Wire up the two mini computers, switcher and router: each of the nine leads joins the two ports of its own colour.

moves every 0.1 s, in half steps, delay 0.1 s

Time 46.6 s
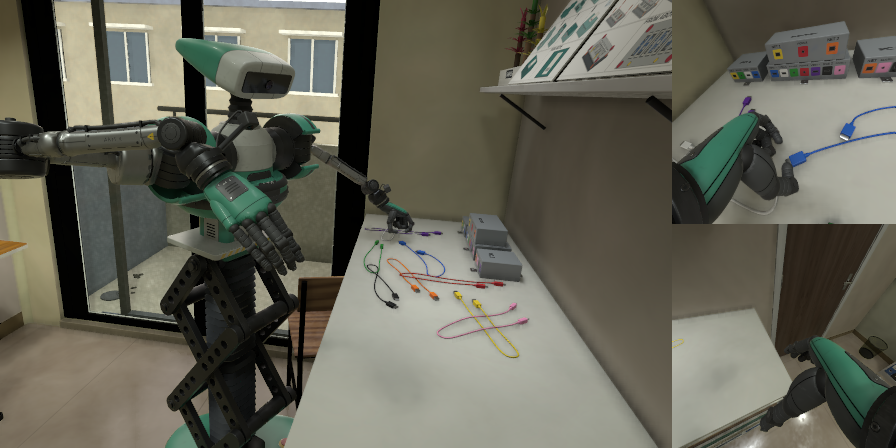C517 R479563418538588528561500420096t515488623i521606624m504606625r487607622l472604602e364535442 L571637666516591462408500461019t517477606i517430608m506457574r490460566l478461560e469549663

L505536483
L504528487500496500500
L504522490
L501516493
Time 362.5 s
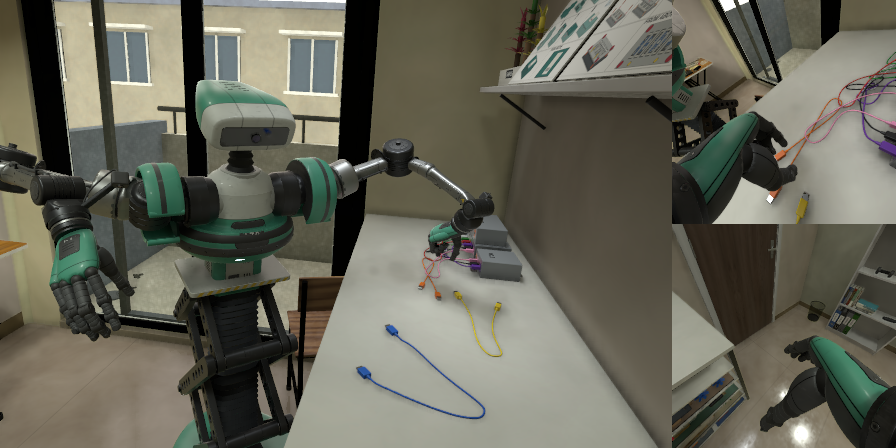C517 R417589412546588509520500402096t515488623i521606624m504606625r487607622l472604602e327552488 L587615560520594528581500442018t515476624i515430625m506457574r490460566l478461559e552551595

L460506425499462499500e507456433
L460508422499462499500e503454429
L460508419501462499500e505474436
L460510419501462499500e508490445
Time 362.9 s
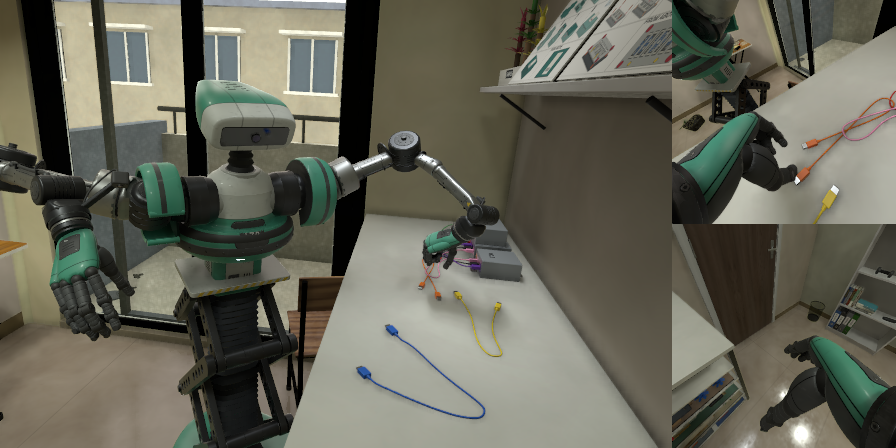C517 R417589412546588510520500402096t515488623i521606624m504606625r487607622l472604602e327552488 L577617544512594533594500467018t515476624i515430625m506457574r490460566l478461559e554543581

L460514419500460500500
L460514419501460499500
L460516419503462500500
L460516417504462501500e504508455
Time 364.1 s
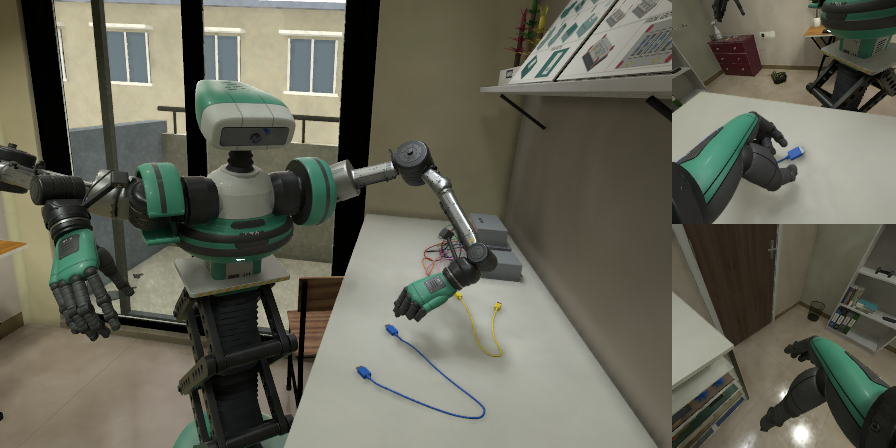C517 R417589412546588509520500402096t515488623i521606624m504606625r487607622l472604602e327552488 L548628490476587543588501548018t515476624i515430625m506457574r490460566l478461559e555548545

L501500499
hold
hold
hold
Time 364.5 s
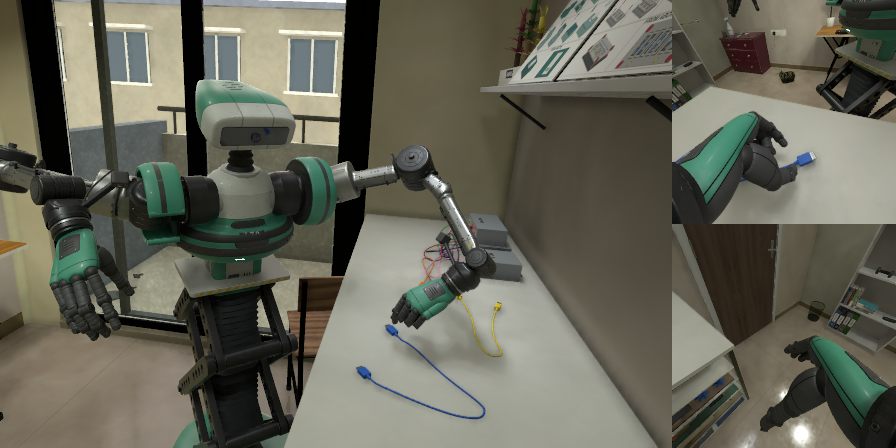C517 R417589412546588509520500402096t515488623i521606624m504606625r487607622l472604602e327552488 L547629487474587543585500552018t515476624i515430625m506457574r490460566l478461559e556550545

L495518509501498501500
L487536518504496501500
L487542520504496501500
L489536517503496503500
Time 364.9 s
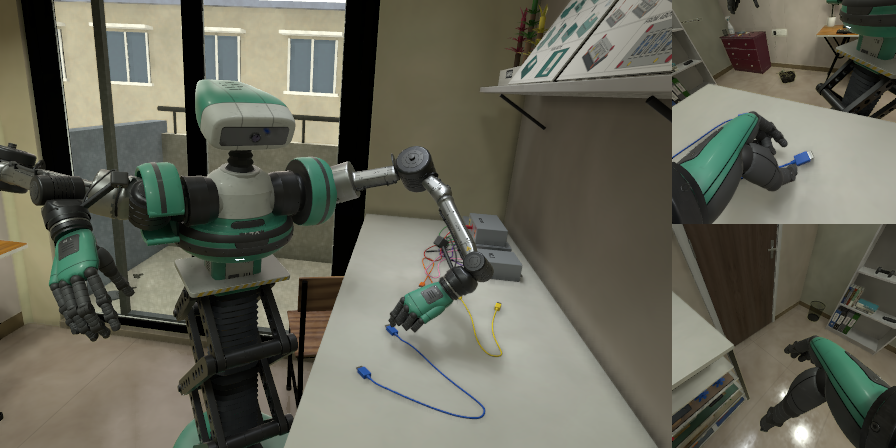C517 R417589412546588510520500402096t515488623i521606624m504606625r487607622l472604602e327552488 L545633489473586544585500553018t515476624i515430625m506457574r490460566l478461559e556551545

L491528513503496503500
L490522510504496501500
L493514507
L497508506
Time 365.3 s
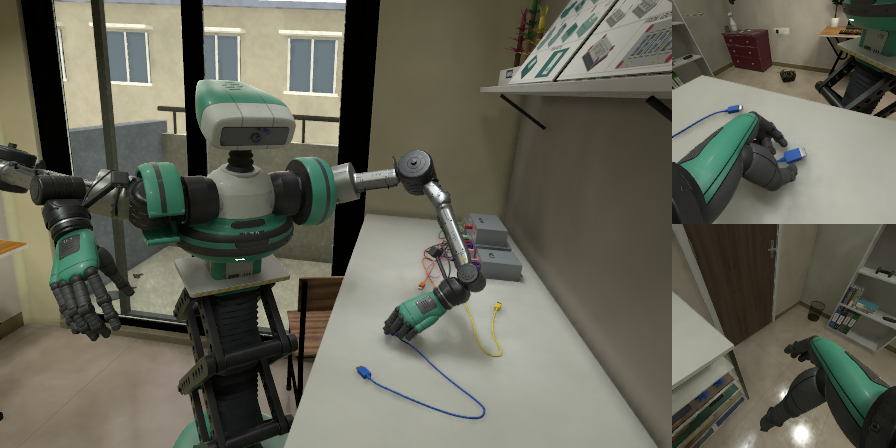C517 R417589412546588510520500402096t515488623i521606624m504606625r487607622l472604602e327552488 L543640492470584545583500556018t515476624i515430625m506457574r490460566l478461559e557553545

L499504504
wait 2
Lt500499501i500503500
L499500501t500493500i500505500
Lt500496500i500505500
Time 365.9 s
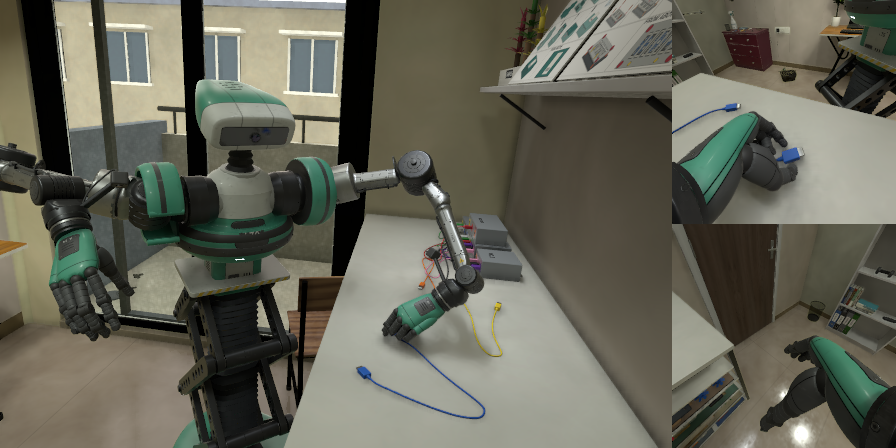C517 R417589412546588510520500402096t515488623i521606624m504606625r487607622l472604602e327552488 L543641493470584545583499556017t515476624i515430626m506457574r490460566l478461559e557553546

Lt500495500i500505500
Lt499496500i500505500
Lt499496500i500505500
Lt499497499i500505499
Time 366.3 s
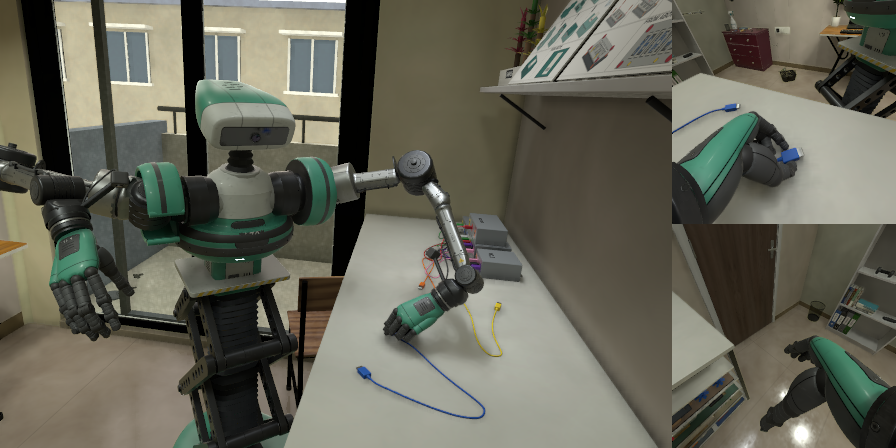C517 R417589412546588510520500402096t515488623i521606624m504606625r487607622l472604602e327552488 L543641493470584545583499556009t516470625i516436626m506457574r490460566l478461559e557553546

Lt500492498i501509498m500500498r500500498l501499499
Lt500491497i501510497m500500497r500500497l501499497
Lt500494498i501505498m500500497r500500497
L501492501t499496499i500503499m500500497r500500497l500500498
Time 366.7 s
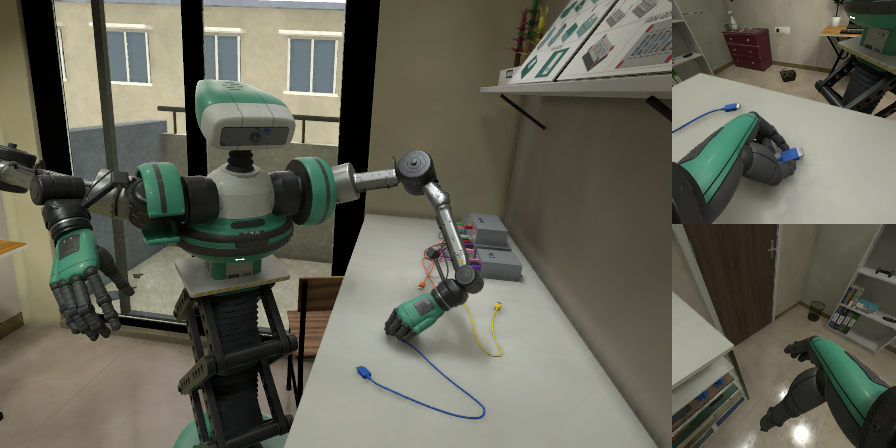C517 R417589412546588510520500402096t515488623i521606624m504606625r487607622l472604602e327552488 L543641493470584545583499556005t516469624i516440626m506457572r490460564l479460558e557553546

L502482507m500500497r500499498l500499498
L507472539t500495499i501504499m500500497r500499498
L513464575501500501500i501505499
L515460593503502503500t501495499
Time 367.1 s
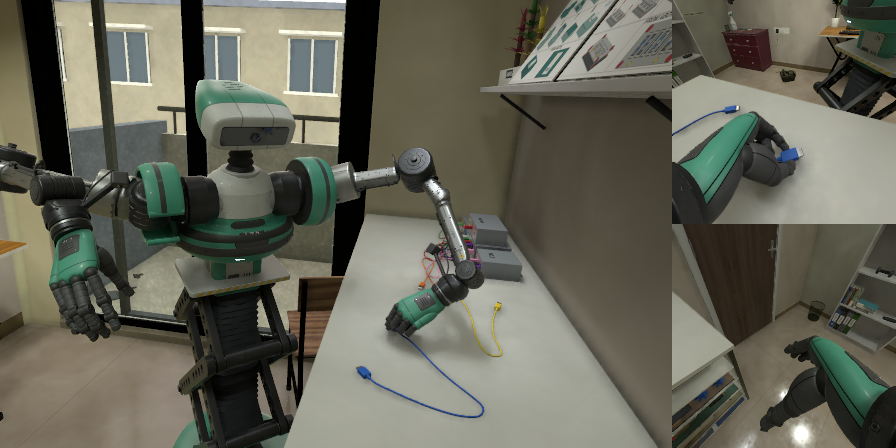C517 R417589412546588510520500402096t515488623i521606624m504606625r487607622l472604602e327552488 L544637496470584545583499556006t515469624i515439625m506457569r490459561l479459555e558551550

L515462598503502503500t501494499i501506498m500499498r500499499l500500499
L514464597504504504500i501507498r500499498
L515464596506504505500t501492498i501508498m500499498l500500498
L515466596507506504500m500500498r499499498
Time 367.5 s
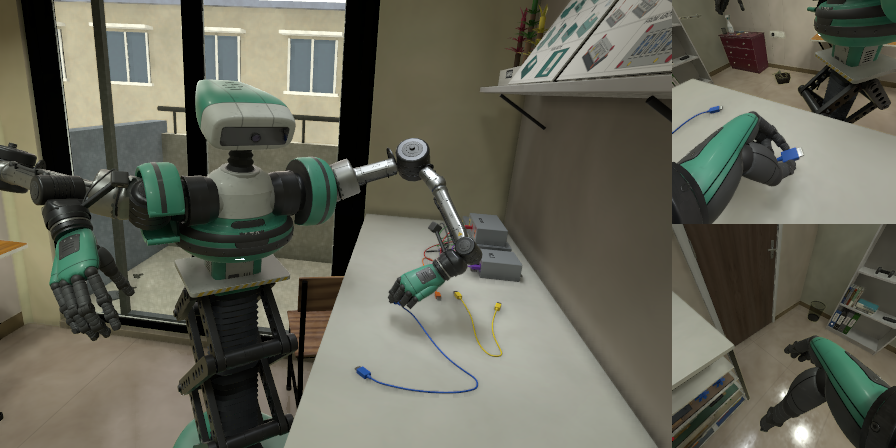C517 R417589412546588510520500402096t515488623i521606624m504606625r487607622l472604602e327552488 L547629517469583547584500555006t515469624i516439625m506456567r490458559l479459554e558548570

L514470597507506504500l500499499
L512474599509506505500t501493498i501506498
L514476600510508504500t501495499i500505499
L514478600512508505500t501496499i500504499m500500501r500501501l501501501
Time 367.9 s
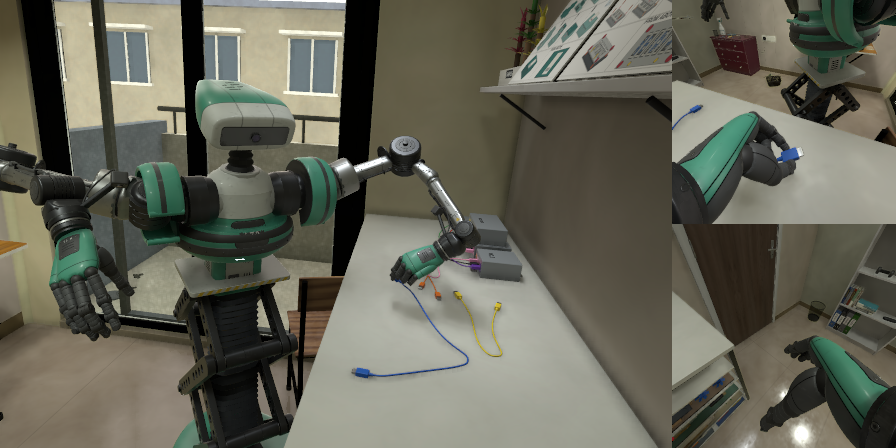C517 R417589412546588510520500402096t515488623i521606624m504606625r487607622l472604602e327552488 L550623538468580551585501552006t516468624i516439626m506456565r490457558l478459552e554548587

L511478600513508507500m500500502r500501502l501501502
L507480602516510506500t500497500m500500503r500501502
L501482602517510508500t500498500i501503499m500501503r500501502l500501502
L495484602519512509500i500502499m500501503r500501502l500501502
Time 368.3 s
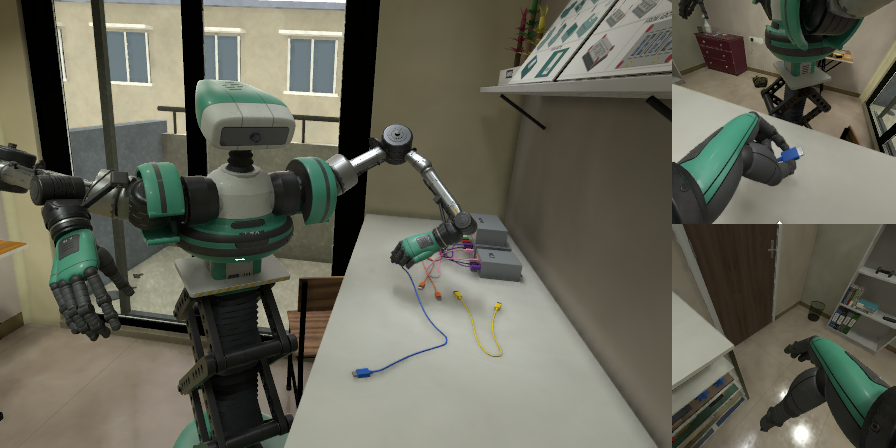C517 R417589412546588510520500402096t515488623i521606624m504606625r487607622l472604602e327552488 L552618560468574559588500547007t516469625i515439626m507456567r490459560l479459554e547539593

L493484602520512508500m500500503r500500503l500501502
L490484602522514509500t500498499m500500503l501500502
L488486601522514509500t500497499r500500502
L490488602520516508500t500496499i500504499
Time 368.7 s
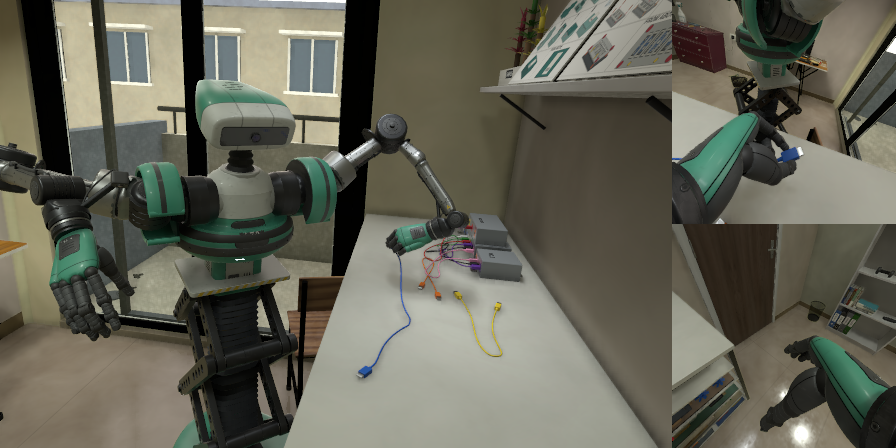C517 R417589412546588510520500402096t515488623i521606624m504606625r487607622l472604602e327552488 L551615582469563571592500540007t516469625i515438626m507457570r490459563l478461557e542532594

L493490602517516505500t500493498i501507498m500500499r500500499l500500499
L495492602516518504500t500492498i501508498m500500497r500500497l500500498
L498494596511518502500t501492498m500500497
L501496561i501508498m500500497r500500497l501499498
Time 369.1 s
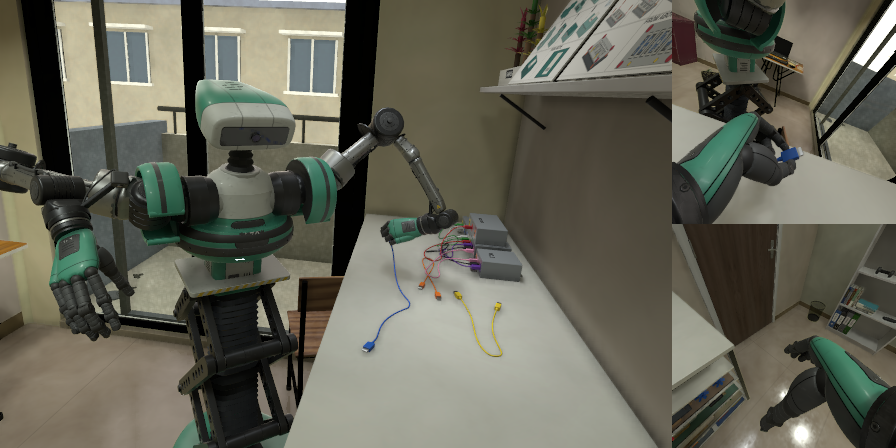C517 R417589412546588510520500402096t515488623i521606624m504606625r487607622l472604602e327552488 L549612604475553581596500529005t516468624i515439625m507457570r490459562l478460556e539528593

L501496523503504500500t501493498i501507498m500500497r500499497l501499498
Lt501495499i501505499
Lt500496499m500499499r500499499
L503500503m500499501r500500501
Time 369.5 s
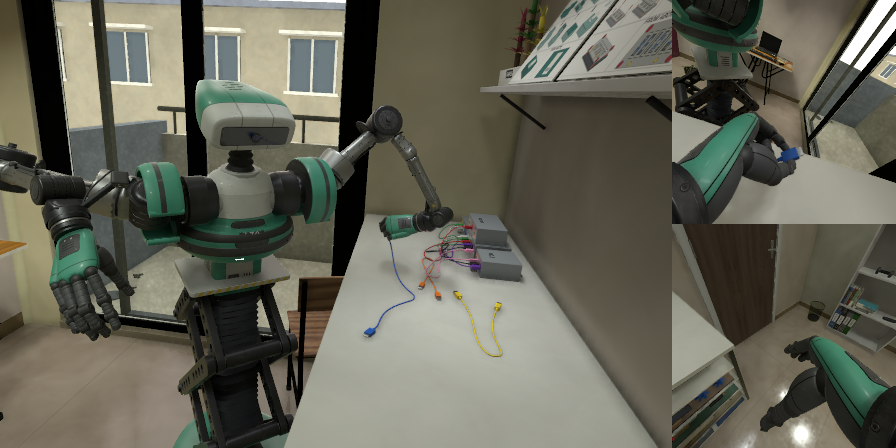C517 R417589412546588510520500402096t515488623i521606624m504606625r487607622l472604602e327552488 L549612612479550584597500524006t516468624i515439626m507457566r490458559l479459553e537526593

L506500535500508500500i500504499l500500501
L511500576500516500500t500497499i500503499m500500502r500500502
L516498597497520500500r500500502l500501502
L522498602496522499500m499501502
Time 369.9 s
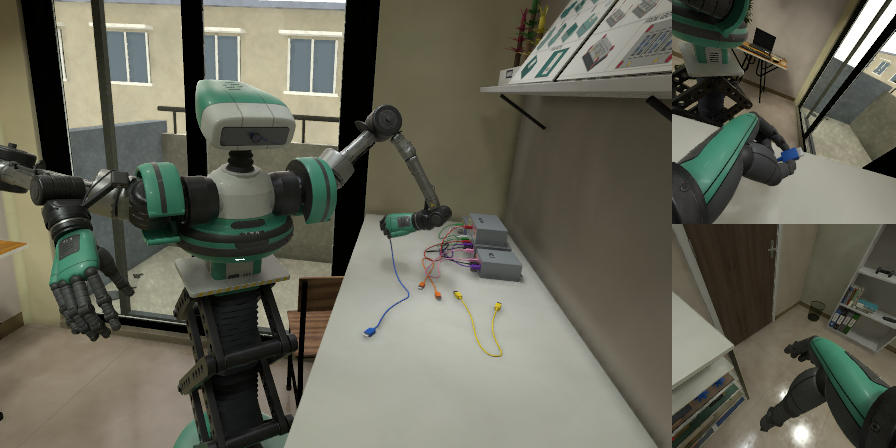C517 R417589412546588510520500402096t515488623i521606624m504606625r487607622l472604602e327552488 L551612620484550585598500519007t516469624i515439626m507456567r490459560l479459554e536525593

L527498601496524499500t501496499i501504499
L528498599496524499500t501495499i501505499e485498516
L531498599493526499500t501494499i501506498m500500499r500500499l500500499
L534498599492528500500t500493499i500507498m500499498r500500498l500499498
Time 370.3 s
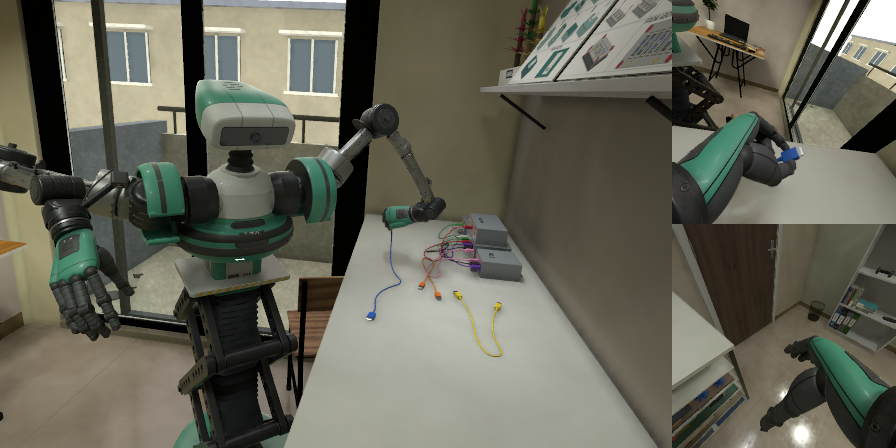C517 R417589412546588510520500402096t515488623i521606624m504606625r487607622l472604602e327552488 L557612641498553585600500503006t516469624i516439626m506457569r490459561l478460556e534524596

L535498598492528500500
L538498598492528500500t500494498i500505498m500500498
L541498598492530500500t501496499i501504499m500500499
L541498598492532500500t500497499i500503499m500500501l501500501
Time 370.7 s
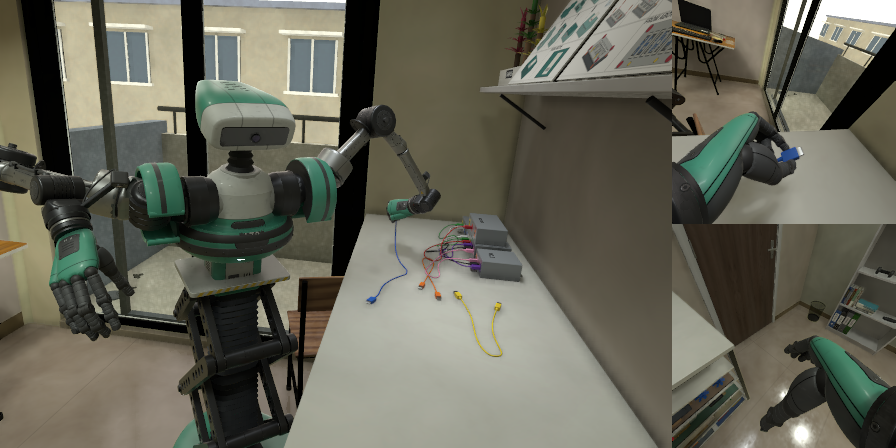C517 R417589412546588510520500402096t515488623i521606624m504606625r487607622l472604602e327552488 L565612663514559580599500483006t516468625i515439625m506456567r490459560l478459554e532525599

L543498595490534502500t501495499i501505499r500500501
L547498593490534505500t500494498i501506498e491520533
L550498590490536505500m500500499r499500500
L550500584492536503500l500500499
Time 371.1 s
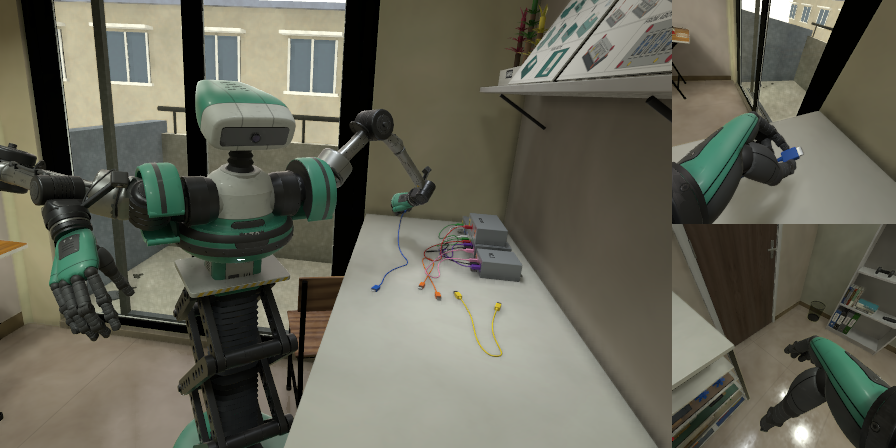C517 R417589412546588510520500402096t515488623i521606624m504606625r487607622l472604602e327552488 L575612683530565570592500460006t516468624i516439625m506456568r490459560l479459555e531529605

L550498576492538503500t501492498i501508498r500499499
L552498567493538505500t501488497i502511497m500500498r500499498l500499498
L553496555493538505500m500500497r500499497l500499498
L551498542495538506500t501489497l500499498
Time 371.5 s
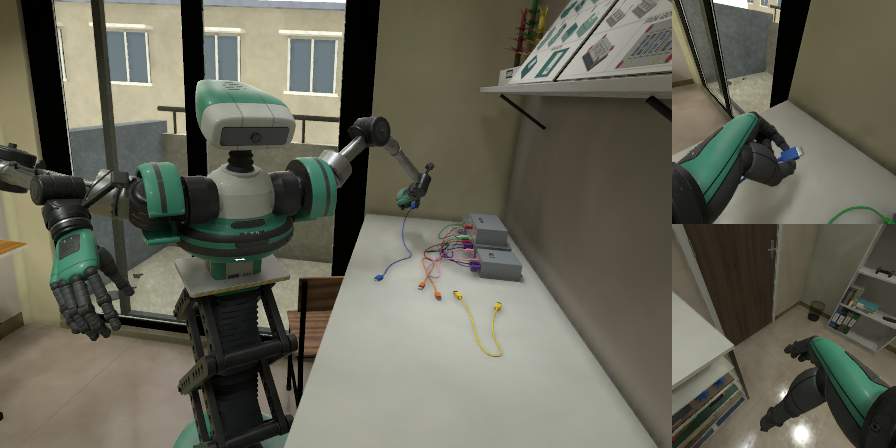C517 R417589412546588510520500402096t515488623i521606624m504606625r487607622l472604602e327552488 L586612699545570556578500437005t516468624i516439625m506456566r490458559l478459553e530535611

L549498526496538504500t501491498i501510497m500499498r500499498
L550500511496538504500t500492498i500509497
L556504495497538503500t500493498i500508498
L562508483499538501500t501494498i501506498
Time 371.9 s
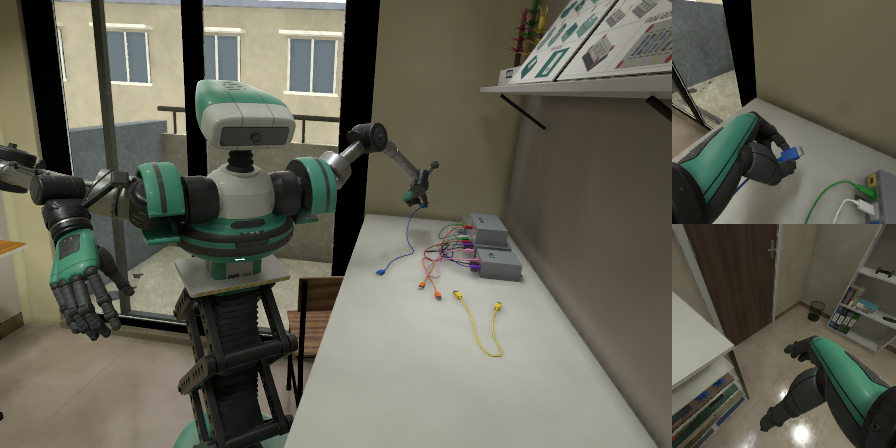C517 R417589412546588510520500402096t515488623i521606624m504606625r487607622l472604602e327552488 L597612705555574538557500418006t516468624i516439625m506455563r490457556l478458551e528540616

L567514475499536501500m500501501r500501501l501501501e501524514
L570518472499536501500t501495499i501505499m500501502r500501502
L569524466500538503500t500493498i501507498m500501502l501501502
L567526463500538503500t500491498i501509498m500500501l501500500
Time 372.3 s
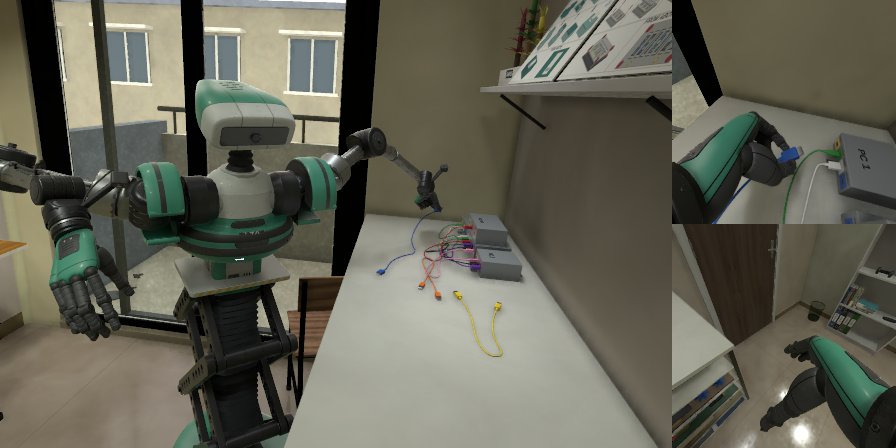C517 R417589412546588510520500402096t515488623i521606624m504606625r487607622l472604602e327552488 L612615699561576521533500406006t516468624i516439625m506456564r490458557l478459552e529545619

L558530461499538504500m500499499r500499499l500499499
L549534461499536504500t500492498i501508498r500499498
L539544457500536508500t500495499i501506498
L531558452500534511500t500496499i501505498m500500501r500501501l500501501
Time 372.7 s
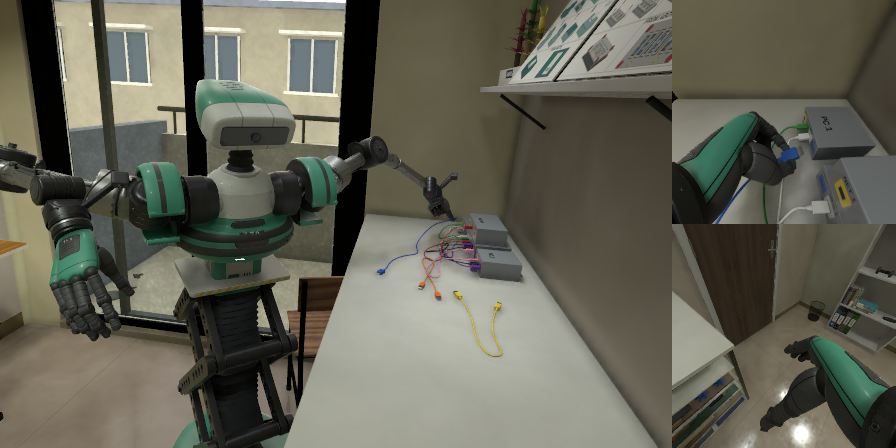C517 R417589412546588510520500402096t515488623i521606624m504606625r487607622l472604602e327552488 L624622690562579503505500400006t516468624i515439626m506455564r490457557l478458552e531553621

L520552467500522508500t500497499i500504499m500501503r500501502l501501502
L512536487i500503499m500501504r500501503l501501503
L504518498501502501500t500495499i500505499
Li501505499
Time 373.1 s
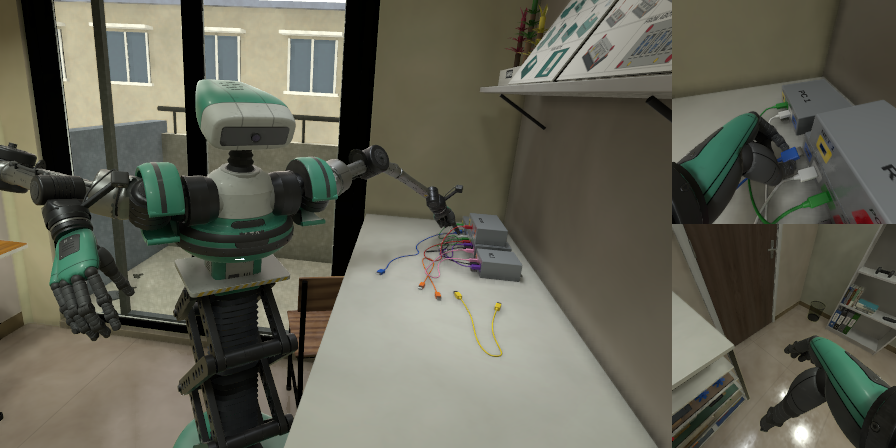C517 R417589412546588510520500402096t515488623i521606624m504606625r487607622l472604602e327552488 L629633683557582493489500401006t516469624i515439626m506456566r490458559l479459553e533560621

hold
hold
L509498503500508500500
L516500504500516503500t500497499i500504499m500500501r500500501
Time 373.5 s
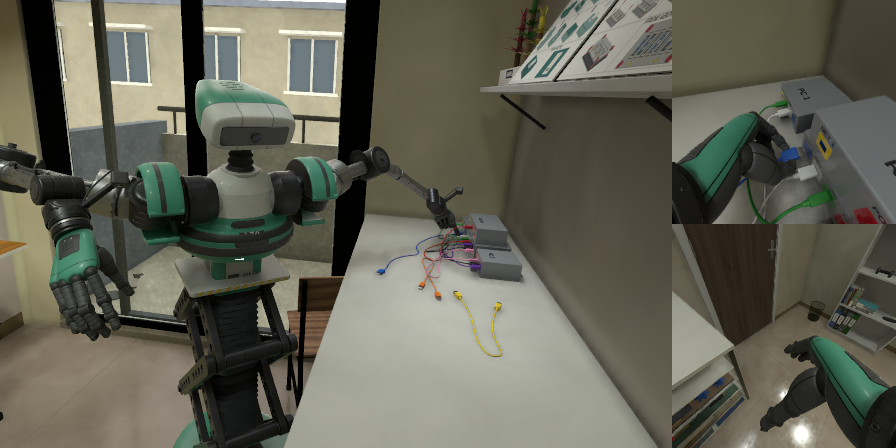C517 R417589412546588510520500402096t515488623i521606624m504606625r487607622l472604602e327552488 L629634683556582493488500401006t516468625i516439626m506456568r490458560l479460555e533560621

L511502502i500503499l500501501
L507500501500504500500t500498499m500500502r500501502l500501502
L504498498m500500502
L504498498t500495499i500505499
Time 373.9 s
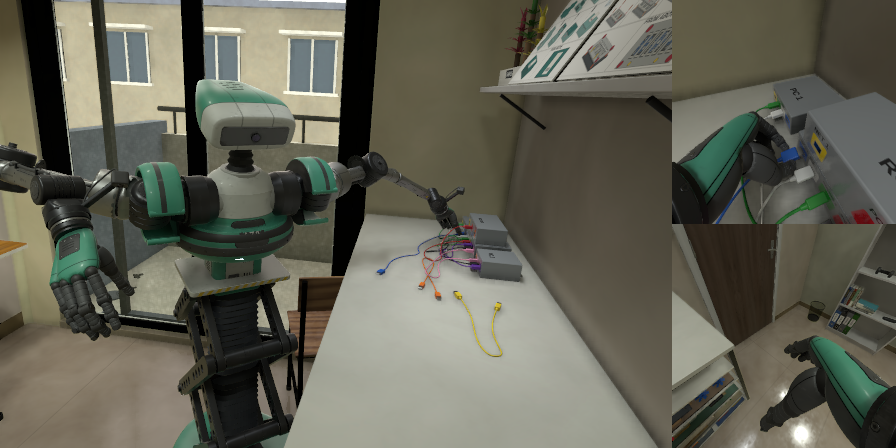C517 R417589412546588509520500402096t515488623i521606624m504606625r487607622l472604602e327552488 L631635683555583489481500402007t516469624i515439626m507456569r490459561l479461556e532566623

L504500498504500498500i501505499m500500499l500500499
L504502498506500500500r500500499l500499499
L504502498499500501500
L504500498489500500500t502493498i501506498m500500499r500499499
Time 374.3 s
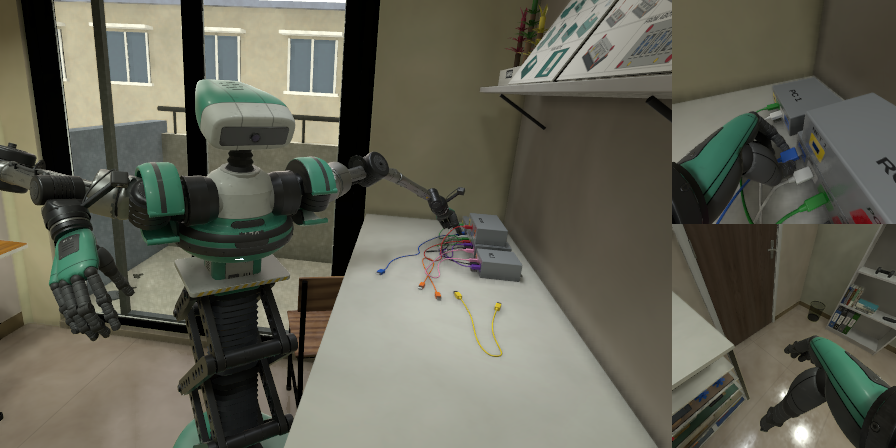C517 R417589412546588510520500402096t515488623i521606624m504606625r487607622l472604602e327552488 L632635683555583491481502402006t515469624i516439626m507456569r490459562l478460556e533565622

L503498500489500500500t503489497i502510497m500500498r500499498l501500498
L503494500497500500500t503485496i502513495m500500497r500500497l501499498
L504494498507500498500t503484495i502515495m500500497r500500497l500499498
L504498498513500498500t504482494i503516494m500500497r499499497l500499498
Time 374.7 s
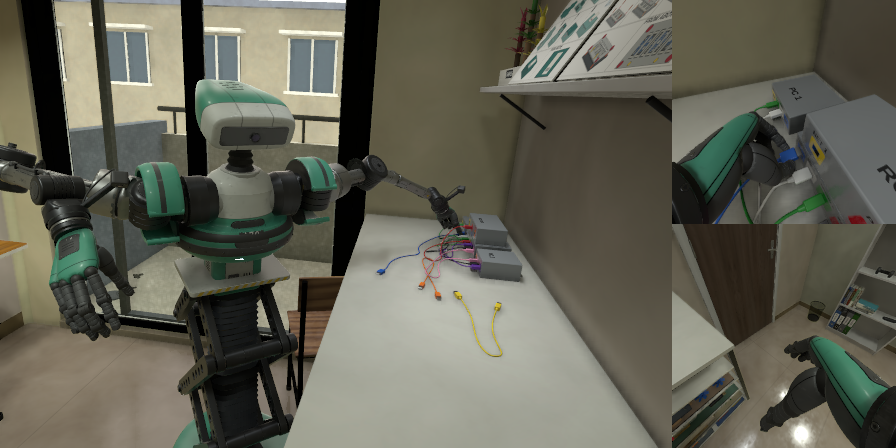C517 R417589412546588509520500402096t515488623i521606624m504606625r487607622l472604602e327552488 L632634683554583487481497402005t515468624i516440625m507456567r490459560l479460554e532568623

L506504497i503516494m500500497l500499498
L506506497500500500500m500499498r500499498
L506502497496500499500l500500499
L504500498496500499500
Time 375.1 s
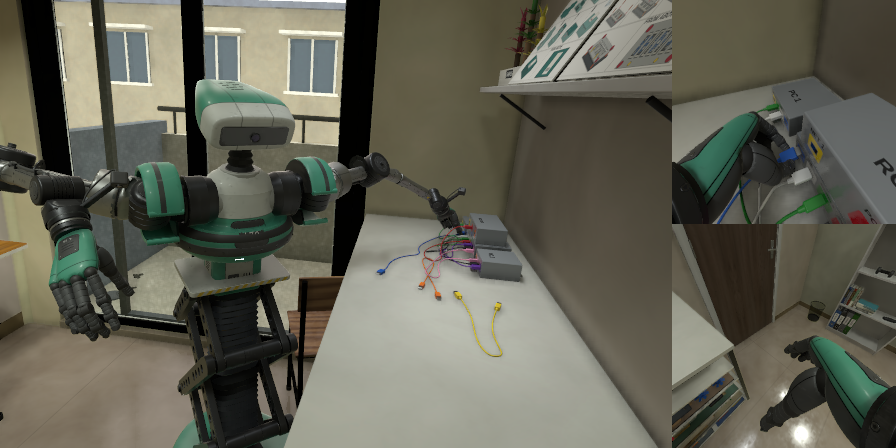C517 R417589412546588510520500402096t515488623i521606624m504606625r487607622l472604602e327552488 L632635683555583491481502402005t515468624i516440625m507456564r490458557l478458552e534566622

L504498498
hold
hold
hold
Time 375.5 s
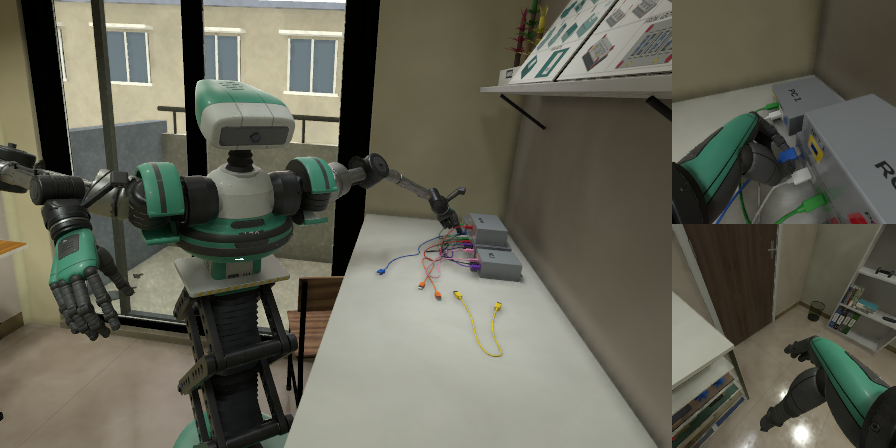C517 R417589412546588510520500402096t515488623i521606624m504606625r487607622l472604602e327552488 L632634683555583490481500402005t515468624i516440625m507455563r490458556l478458551e533567622

L501500499
L499502499
L497504500497500500500
L497506500496500502500
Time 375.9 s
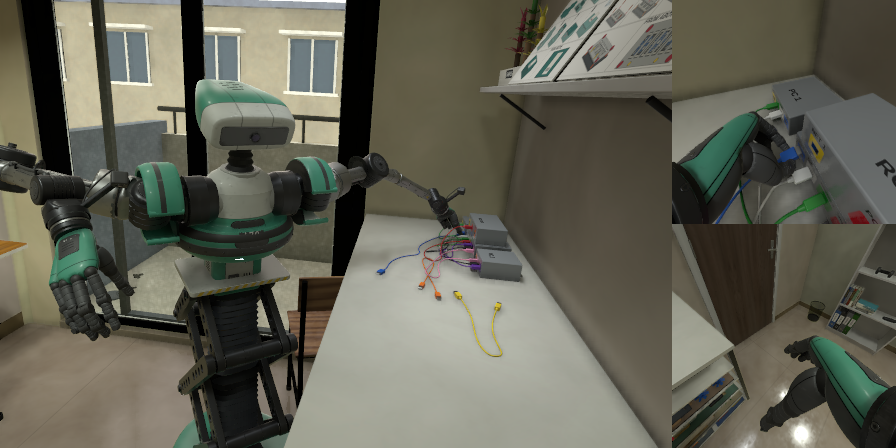C517 R417589412546588509520500402096t515488623i521606624m504606625r487607622l472604602e327552488 L632635683555583489481500402005t516468624i516440625m507455563r490458556l478458551e533566622

L497506500t502488497i501511497m500500499r499499499
Lt502493498i500507498
hold
Lm500500501r500500501
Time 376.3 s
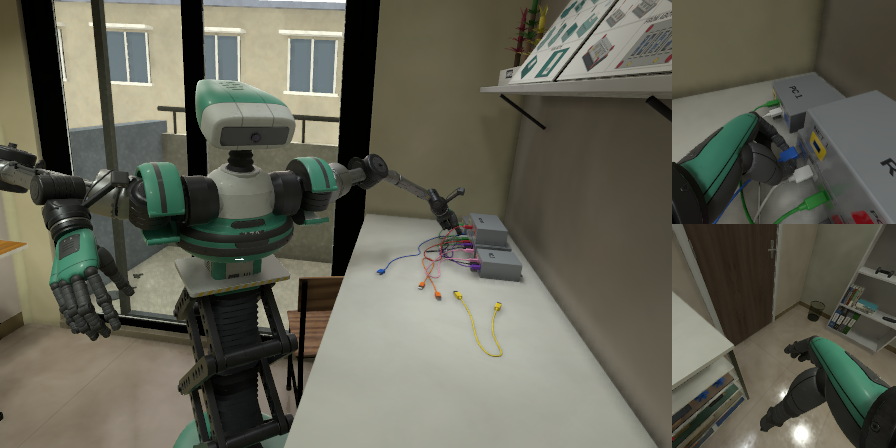C517 R417589412546588509520500402096t515488623i521606624m504606625r487607622l472604602e327552488 L632636683554583488481498402006t517468624i515439626m507455563r490457556l478458551e532567623

L500498500t500493498
L501498499500504500500
L503498500500508500500
L503498500
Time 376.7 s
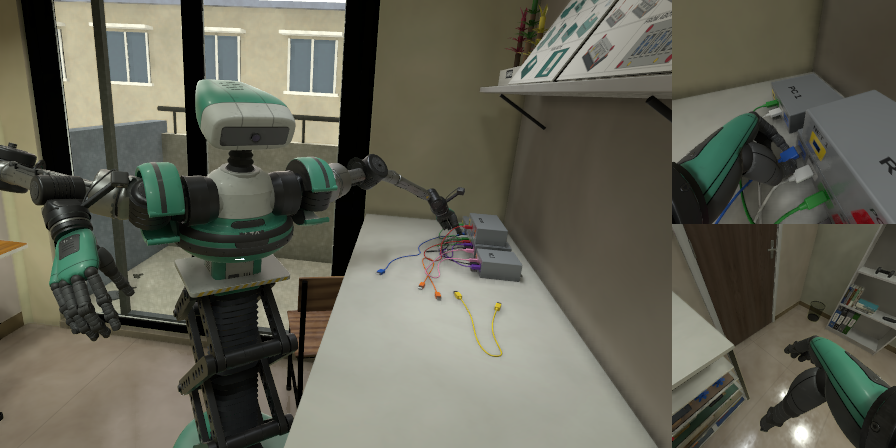C517 R417589412546588510520500402096t515488623i521606624m504606625r487607622l472604602e327552488 L632636683554583487479498402006t517468624i515439626m507455563r490457557l478458551e532568623

L503498500
L504500498504500498500
L504502498
L506500500497500500500t501491498i501510497
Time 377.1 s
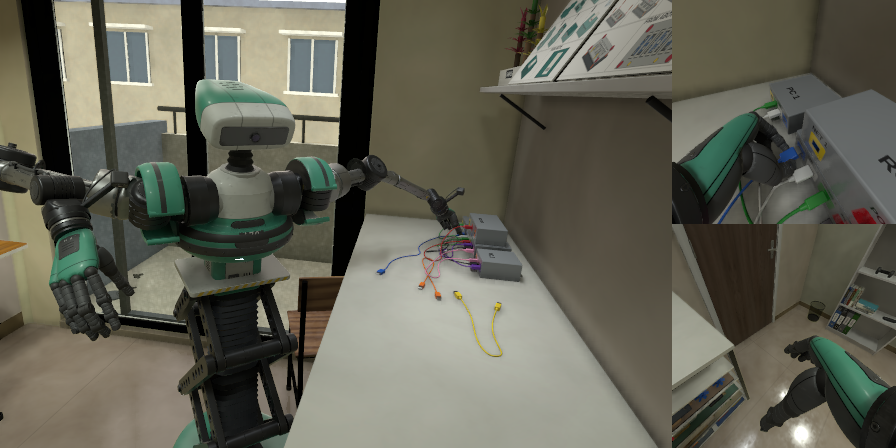C517 R417589412546588510520500402096t515488623i521606624m504606625r487607622l472604602e327552488 L632636683554583488477500403006t516468624i515439626m507455563r490457557l478458551e532569623

L504500498490500502500t501489497i502511496
L504498498490500502500t502487496i502513495m500500499r500500499
L504494498497500500500t502485495i502514495
L504494496507500498500t503483495i503515495
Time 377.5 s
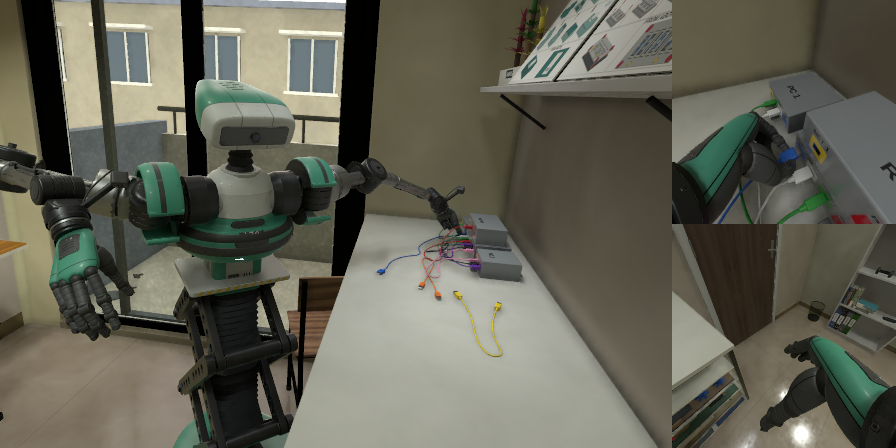C517 R417589412546588510520500402096t515488623i521606624m504606625r487607622l472604602e327552488 L632636683553583484478495403006t516468624i516440625m507455563r490457556l478458551e532571623

L504496496511500497500t503482494i503516494
L506502497
L507504498497502500500
L506504497
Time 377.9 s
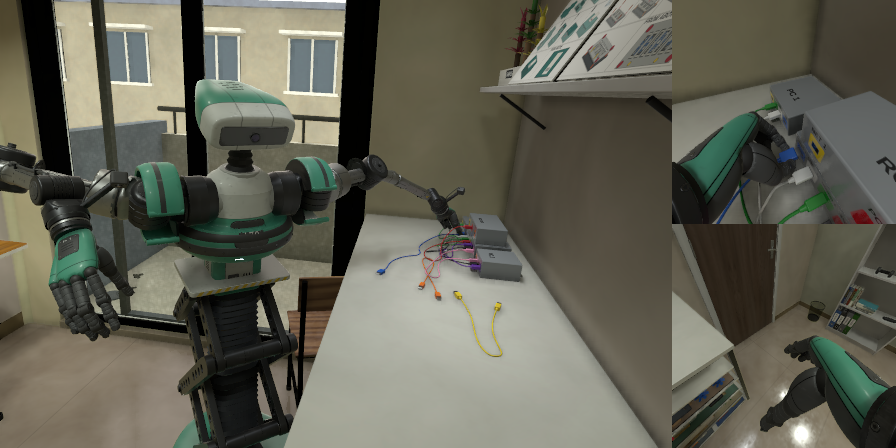C517 R417589412546588510520500402096t515488623i521606624m504606625r487607622l472604602e327552488 L632635683554583488478500403005t515468624i516440625m507455562r490457556l478458551e532568623

L506502497
hold
hold
L500500497
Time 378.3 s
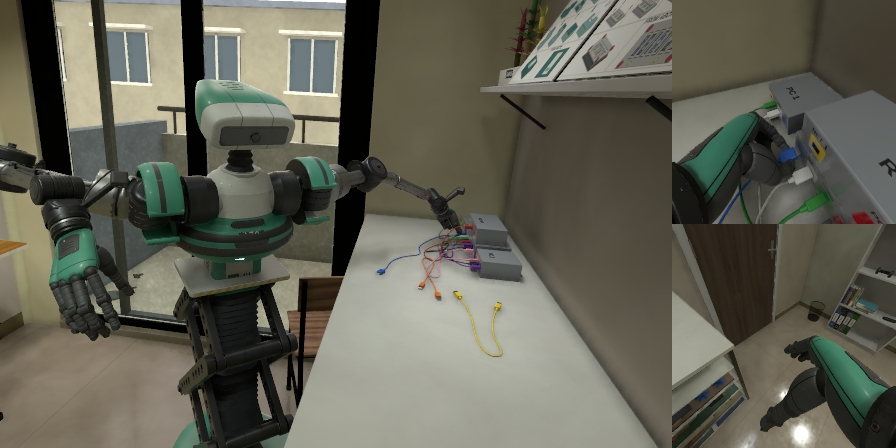C517 R417589412546588510520500402096t515488623i521606624m504606625r487607622l472604602e327552488 L632635683554583486477498403005t515468624i516440625m507455562r490457556l478458551e532570623

L497500497499500499500
L496500496
L496498496t502486496i502514496
Lt502491498i501509498
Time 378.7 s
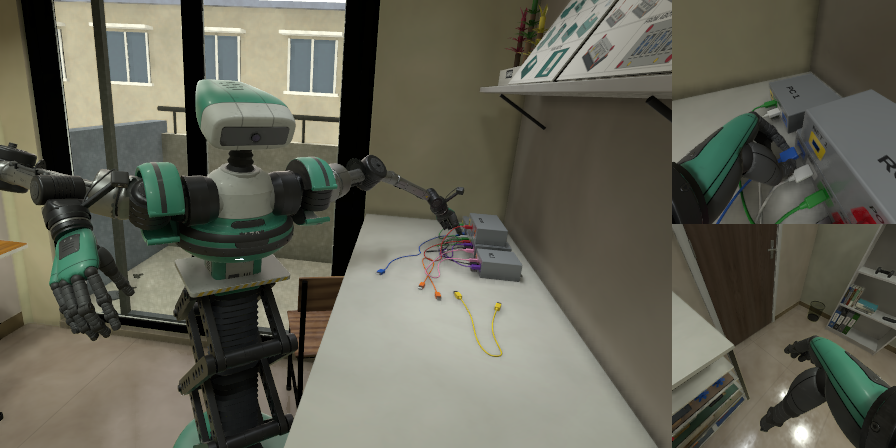C517 R417589412546588509520500402096t515488623i521606624m504606625r487607622l472604602e327552488 L632635683554583486477498403005t517468624i516440625m507455562r490457556l478458551e531569624

L499498499t501493498i500508498
Li501508497m500500501
hold
L500500500503500500500
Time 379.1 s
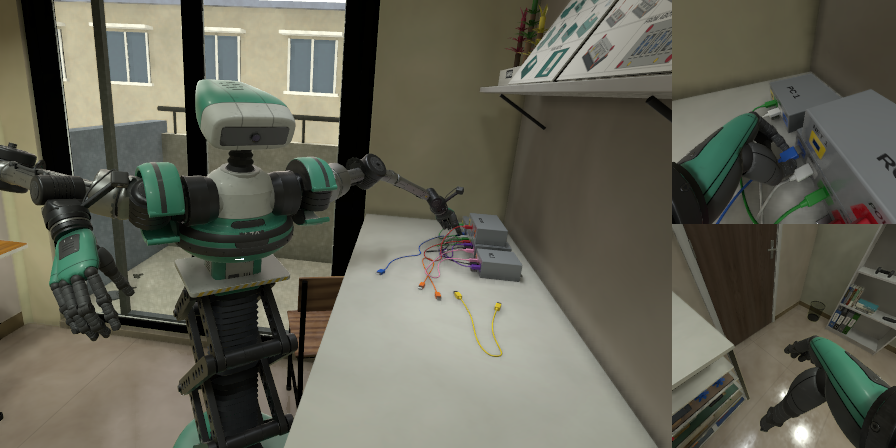C517 R417589412546588510520500402096t515488623i521606624m504606625r487607622l472604602e327552488 L632635682554583486477498403006t517468624i515439625m507455563r490457556l478458551e531568624

L501500499510502498500
L501500499518504498500
L503500497518504498500
L503504497514504497500
